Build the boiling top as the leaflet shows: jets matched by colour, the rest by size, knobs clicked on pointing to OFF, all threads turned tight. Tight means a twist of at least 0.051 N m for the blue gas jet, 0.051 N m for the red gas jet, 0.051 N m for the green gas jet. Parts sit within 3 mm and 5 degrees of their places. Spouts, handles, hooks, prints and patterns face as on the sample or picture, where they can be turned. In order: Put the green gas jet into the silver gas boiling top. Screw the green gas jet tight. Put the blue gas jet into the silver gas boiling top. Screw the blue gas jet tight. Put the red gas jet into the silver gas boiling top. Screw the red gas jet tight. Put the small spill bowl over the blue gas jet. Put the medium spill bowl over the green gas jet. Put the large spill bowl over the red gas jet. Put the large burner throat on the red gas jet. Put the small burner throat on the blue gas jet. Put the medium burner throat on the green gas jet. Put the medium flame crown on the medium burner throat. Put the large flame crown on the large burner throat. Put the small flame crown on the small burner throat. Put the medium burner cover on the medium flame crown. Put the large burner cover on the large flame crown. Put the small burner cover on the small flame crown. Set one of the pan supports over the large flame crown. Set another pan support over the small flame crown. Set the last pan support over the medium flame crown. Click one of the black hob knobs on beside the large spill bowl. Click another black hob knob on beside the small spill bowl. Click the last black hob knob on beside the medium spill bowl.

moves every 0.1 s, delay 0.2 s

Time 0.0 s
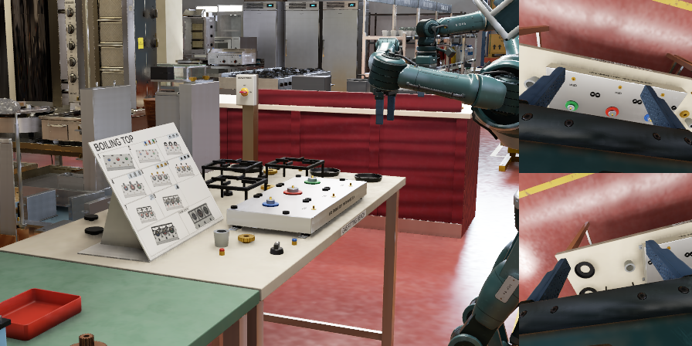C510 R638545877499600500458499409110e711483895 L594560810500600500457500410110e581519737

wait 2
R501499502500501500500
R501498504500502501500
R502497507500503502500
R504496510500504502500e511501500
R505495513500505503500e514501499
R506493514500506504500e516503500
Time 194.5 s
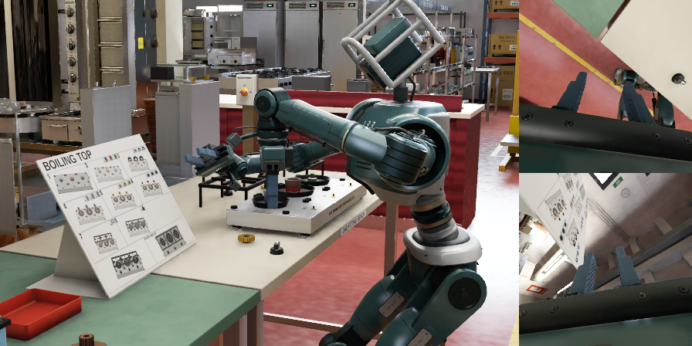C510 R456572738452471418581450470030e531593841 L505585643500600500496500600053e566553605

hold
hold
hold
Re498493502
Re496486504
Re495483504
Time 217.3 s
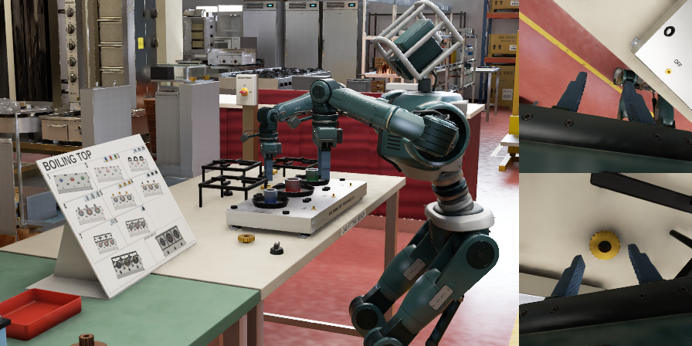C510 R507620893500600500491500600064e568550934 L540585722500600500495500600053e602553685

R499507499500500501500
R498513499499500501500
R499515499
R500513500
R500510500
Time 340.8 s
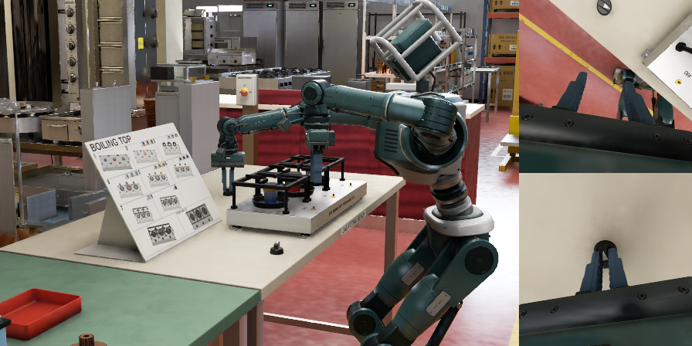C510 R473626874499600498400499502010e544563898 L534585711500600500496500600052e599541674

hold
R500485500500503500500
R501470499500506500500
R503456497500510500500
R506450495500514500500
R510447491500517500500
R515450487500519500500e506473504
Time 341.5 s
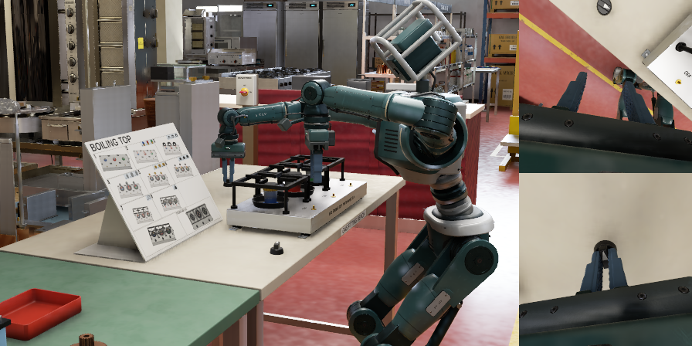C510 R473612873499600498401499513010e545555899 L534585711500600500496500600052e599541674

R521454482500520499500
R525458478500521499500
R530464474500523500500
R534470471500524500500
R537477468500524499500
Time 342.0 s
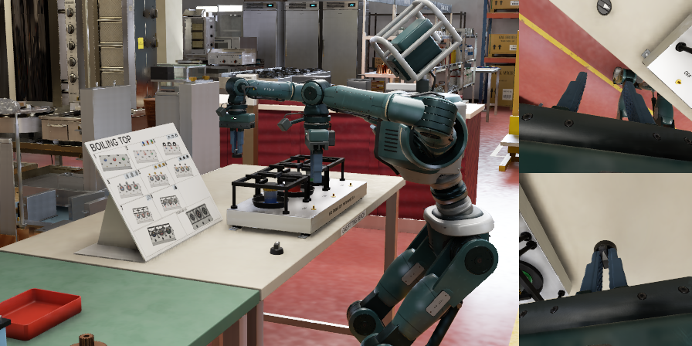C510 R484587864499600499412499547010e549543902 L534585711500600500496500600052e599541674

R539482466499524499500
R540488465499525500500
R540491465499526500500
R541495464499526499500e503486495
R541498464499525499500
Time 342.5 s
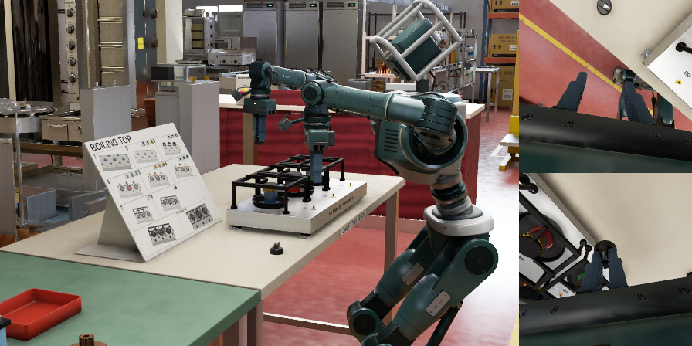C510 R506577845498600499444500583010e552537904 L534585711500600500496500600052e599541674

R541500464500525499500
R541502464500525500500
R541504464499524500500
R541506465499524500500
R541509465499523499500
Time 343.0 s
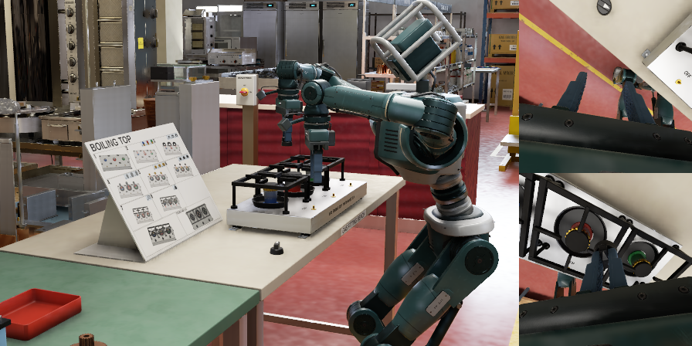C510 R526577828498600499481500598010e552530898 L534585711500600500496500600052e599541674

R541512465499522499500e496484474
R539517466499521500500e496484471
R536523469500519500500e495488469
R530530474499517499500
R522534480499514499500
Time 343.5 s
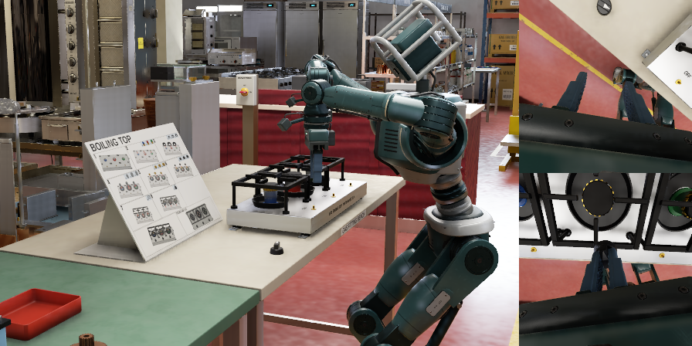C510 R547584810498600499521501598010e550522884 L534585711500600500496500600052e599541674

R513531489499511500500
R506524495500507500500
R501513499
R500504500500501500500
hold
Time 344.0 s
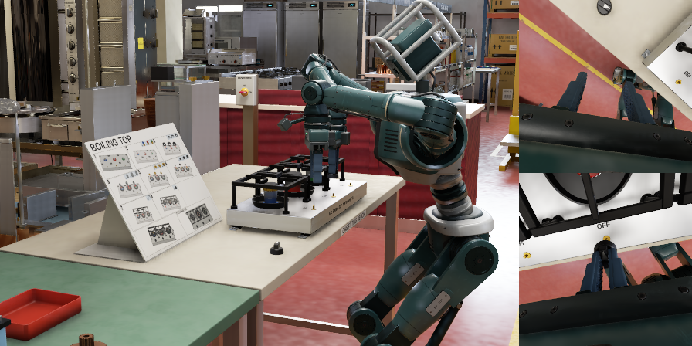C510 R555599803499600499540501592010e546524875 L534585711500600500496500600052e599541674

hold
hold
hold
R500509500
R501518500
R502523500501500499500
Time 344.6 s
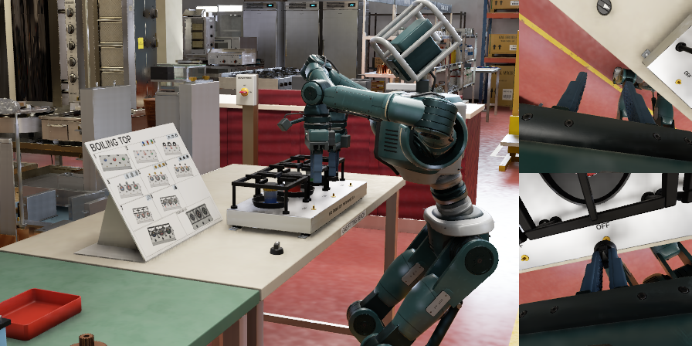C510 R555599803499600499540502591010e546524875 L534585711500600500496500600052e599541674

R502520500
R502513500
R501505500
hold
hold
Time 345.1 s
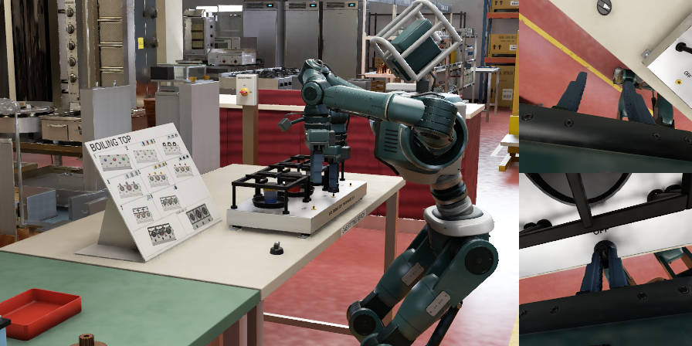C510 R556608803500600500540500591010e544528872 L534585711500600500496500600052e599541674

R500501500
R500503500
R500505500
R500506500
R500507500
R500509500
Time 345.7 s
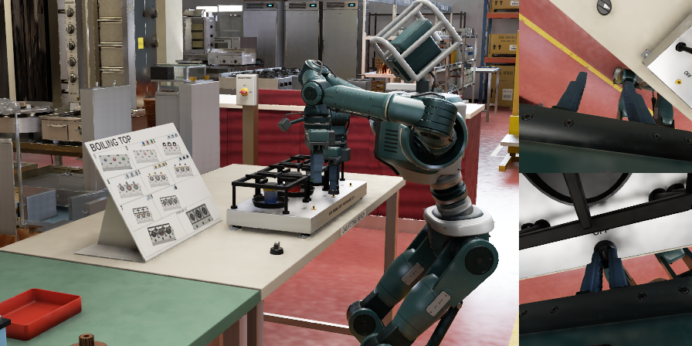C510 R556609803500600500540500591010e544528872 L534585711500600500496500600052e599541674

R500507500
R500500500
hold
hold
hold
hold
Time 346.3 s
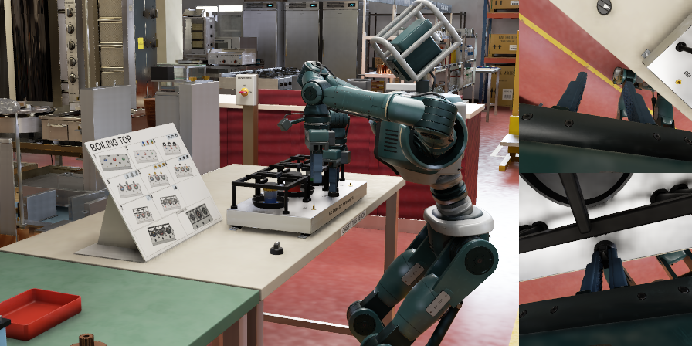C510 R556611803499600500540501591010e543529872 L534585711500600500496500600052e599541674

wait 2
R500502500
R500504500
R500506500
R500509500
R500511500
R500514500
R501516500
R501518500
R501521501
R499501500500500500500
R500500500500500500500
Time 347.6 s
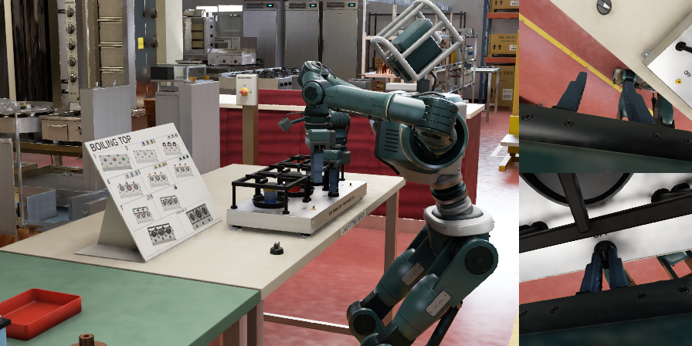C510 R556612803499600500541501591010e543529872 L535585711500600500496500600052e599541674

hold
hold
hold
L500501500
R500500499500500500500
R500499500
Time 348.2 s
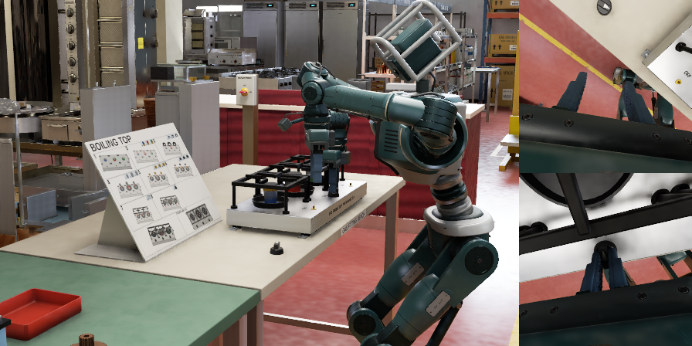C510 R556612803500600500541501591010e543529872 L534585711500600500496500600052e599541674

hold
R501498500
hold
hold
R500500500
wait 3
R500500500500500500513
hold
hold
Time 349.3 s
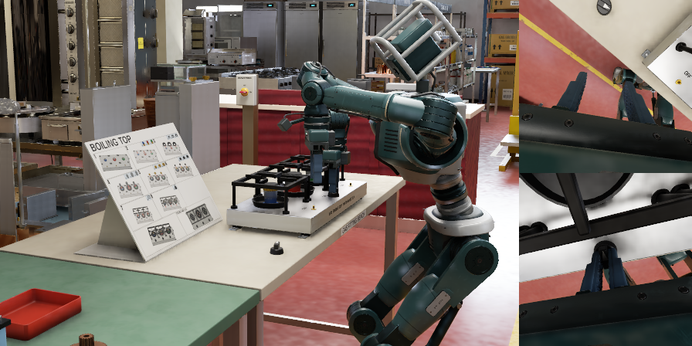C510 R556612803500600499541501591011e543529872 L534585711500600500496500600052e599541674

hold
R500499500 L498500499500501500478
R500487500 L489500496500509500500
R500473501500499500500 L477500493500519500500
R497461509500497500500 L468501490500531500500
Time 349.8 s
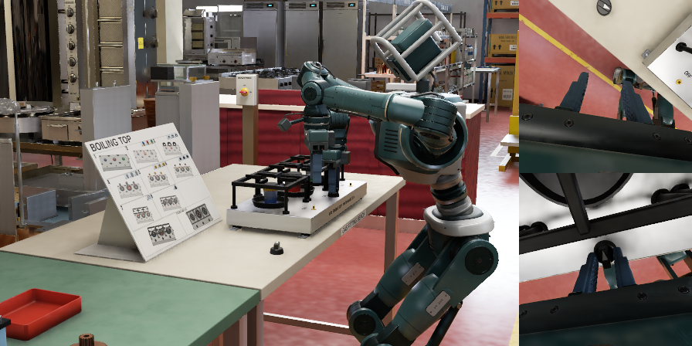C510 R556608803499600499540501591023e543529872 L531585710500600500505500600035e598541675

R494456519500496500500 L463503488500539500500
R489460532501495499500 L466510489500543500500
R486469542501493499500 L472519491500544501500e480501508
R484479548500492499500 L480527493500544501500e487505504
R483486552500492500500 L486531495500545501500e489509502
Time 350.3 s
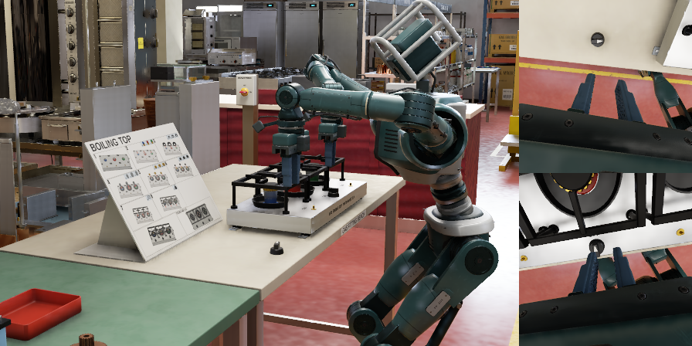C510 R552590815500600500533500594023e551524890 L516589705501600500563499577030e586539680

R483491553501492500500 L490534497500545500500e492512500
R483495554501492500500 L493536497500544500500e492513500
R482497554501492500500 L496538498500542500500e495513499
R482499554501492500500 L498538499500539501500e495513499
R482500554501491500500 L499532500501530501500
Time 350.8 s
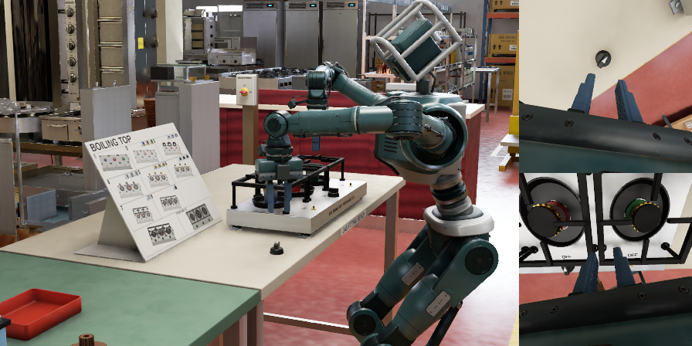C510 R543585843500600499518501598023e565533915 L511607703501600500600499509030e581544680

R482501554501491500500 L499523499500519500500
R482501554501492499500 L500512499500509500500
R482501554501493499500 L500504500
R483500553501493500500
R483500550501494500500 L500500500500500500500
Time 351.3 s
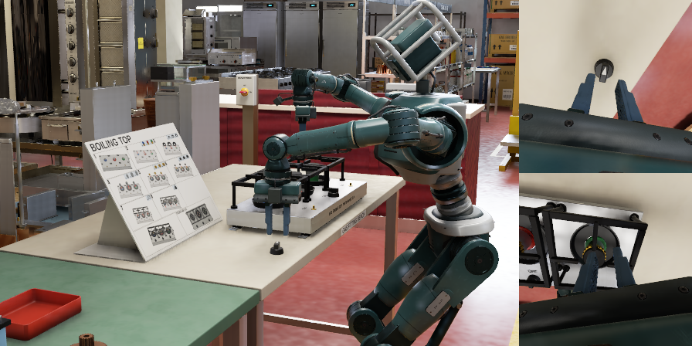C510 R534585871501600500504500600023e579545929 L510618703500600500597500477030e580548680

R485501542501496500500e515507508 L500500500
R489501532500497500500
R494500518
hold
R499500501
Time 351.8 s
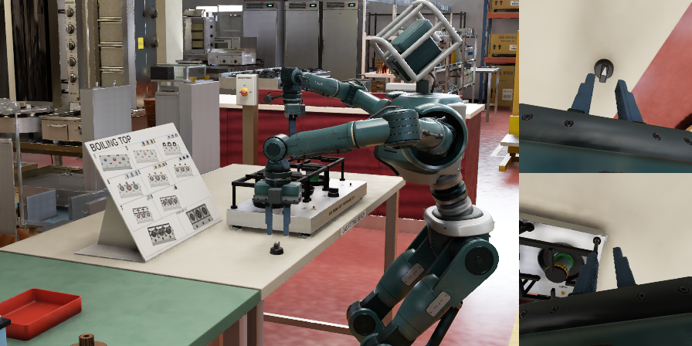C510 R528585891501600499496501600023e586549933 L510618703500600500597500477030e580548680

hold
hold
L499506501500497500500
L498513501500494501500
L498517501500495501500
L500516501
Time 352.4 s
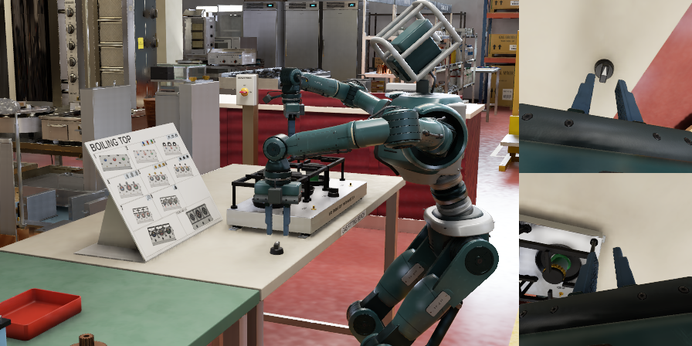C510 R527585891501600500496500600023e586549933 L510619703500600500598500480030e580549680

L500513500500499500500
L500509500e499508499
L500504500
hold
L500500500
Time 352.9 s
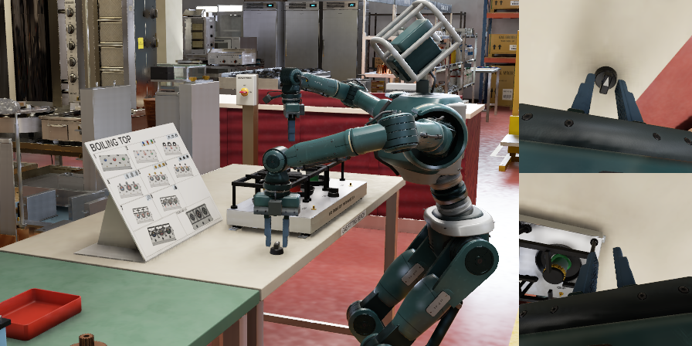C510 R527585891501600500496500600023e586549933 L510626703499600500599501483030e579552680

R500500500 L500500500500500500469
hold
hold
hold
hold
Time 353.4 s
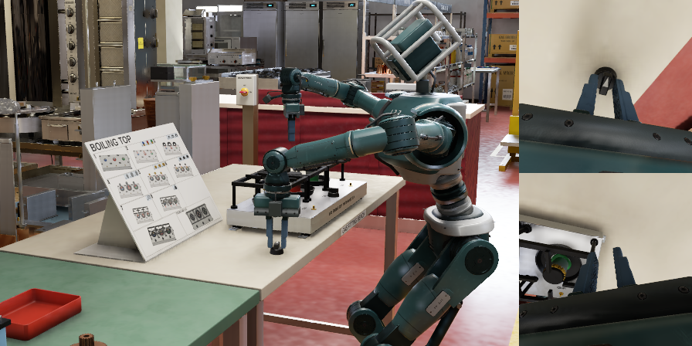C510 R527585891501600500496500600023e586549933 L510626703499600500599501483014e579552680

hold
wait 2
L500487501500497500500
L501472503500493500500
L504459509500486500500
L508455517500480500500
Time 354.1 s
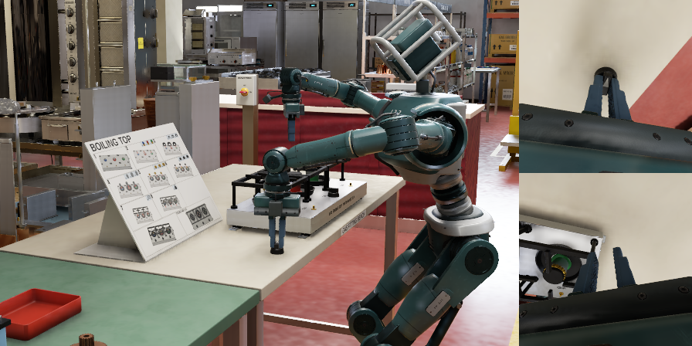C510 R527585891501600500496500600023e586549933 L510623704499600500599501486010e580551679

L512458528500476500500
L517466537500473500500
L520477544500471500500e499484505
L521486547501469500500
L522493549501469499500
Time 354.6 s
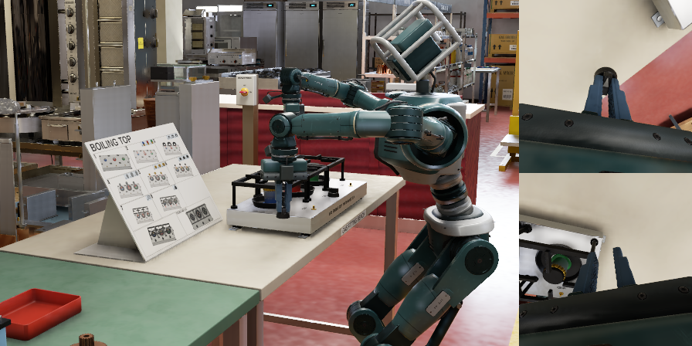C510 R527585891501600500496500600023e586549933 L516602717498600500596502526010e582543680

L522496550501469500500
L522499551501469500500e486485514
L522500550501470500500e484483517
L522500549501473500500e482483520
L521500546501477500500e482484522
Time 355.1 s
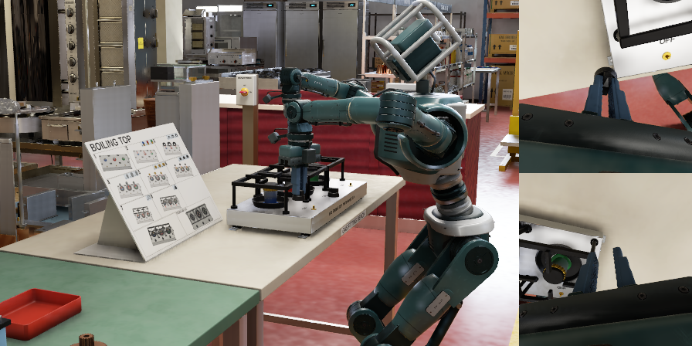C510 R527585891501600500496500600023e586549933 L528600743499600500568501573010e576536687

L518500538500483500500
L513500528500489500500
L507500516501494500500
hold
hold
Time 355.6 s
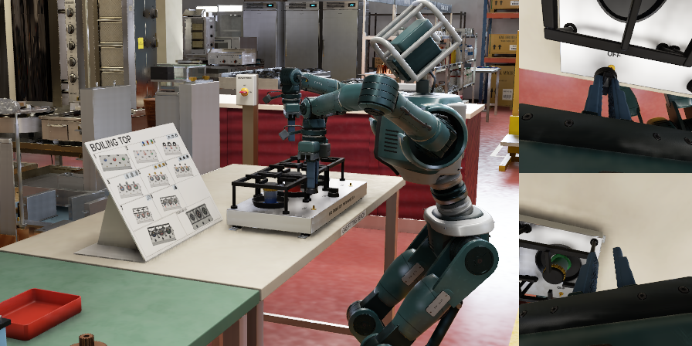C510 R527585891501600500496500600023e586549933 L537600763499600499542501591010e568529696

hold
L500508499
L500517499
L500521499500500499500
L501520499
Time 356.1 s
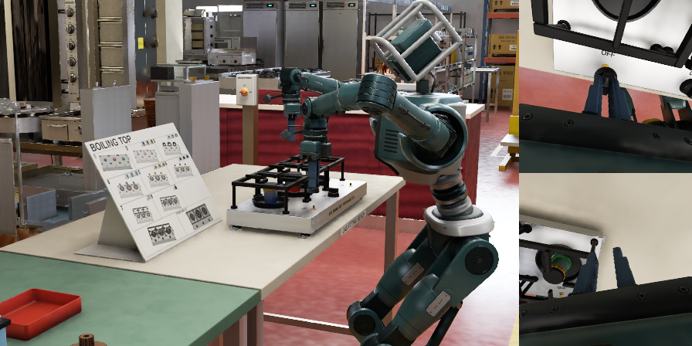C510 R527585891501600500496500600023e586549933 L537602763499600500541500591010e568531696

L501513499
hold
hold
hold
L500501500
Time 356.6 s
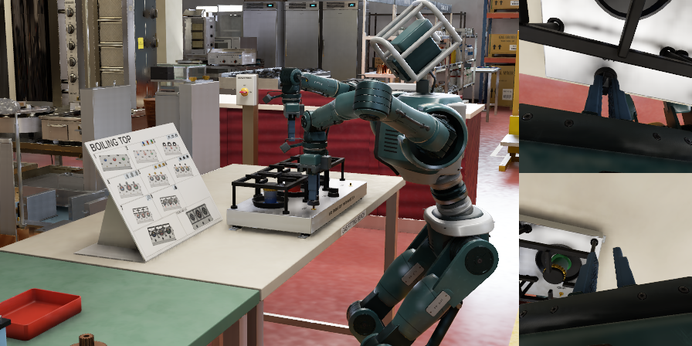C510 R527585891501600500496500600023e586549933 L538609763500600500541500591010e566533696

L500503500
L500505500
L500506500
L500506500
L499508500
L499505500
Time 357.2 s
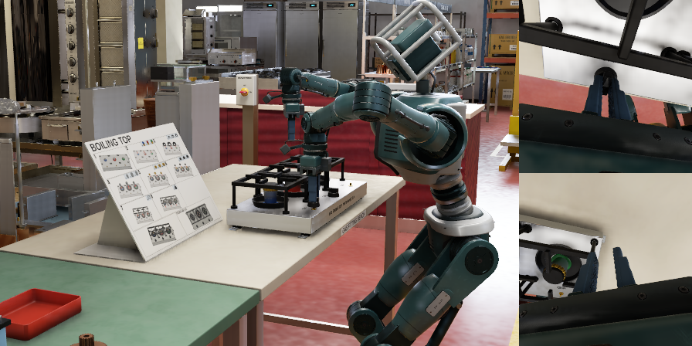C510 R527585891501600500496500600023e586549933 L538610763500600500541500591010e565534696

L500500500
hold
hold
hold
hold
